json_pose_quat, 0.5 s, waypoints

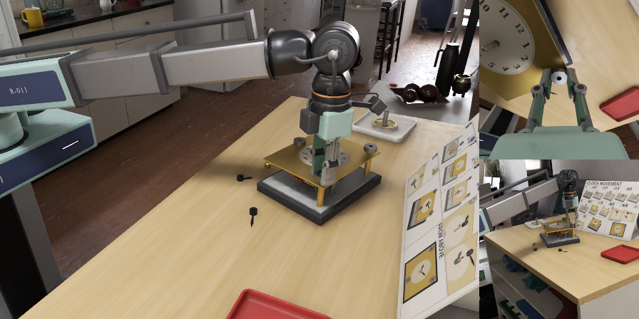R 813 173 101, 0 0 -100, 75 -66 0, 24. Base. Camera 996 -444 489, -44 75 -50, 87 50 -1
{"arm": {"position": [0.813, 0.173, 0.101], "rotation": [0.001, 0.911, 0.412, 0.001], "gripper": 0.024}, "base": [0.000, 0.000, 0.000]}

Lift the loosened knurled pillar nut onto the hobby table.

{"arm": {"position": [0.813, 0.173, 0.103], "rotation": [0.000, 0.437, 0.900, 0.001], "gripper": 0.000}, "base": [0.000, -0.001, 0.000]}
